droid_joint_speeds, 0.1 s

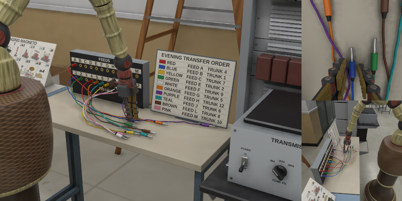R joints 9 41 37 83 9 10 63, 626 -89 32, 16 0 -99, -97 -17 -16, 23. Torso joints 424. Base. Camera -649 -1320 803, 70 61 -36, 65 -76 -1

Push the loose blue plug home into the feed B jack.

[-0.07, 0.01, 0.01, 0.01, -0.02, -0.05, 0.08, 0.83, 0.000, 0.000, 0.000, 0.00]
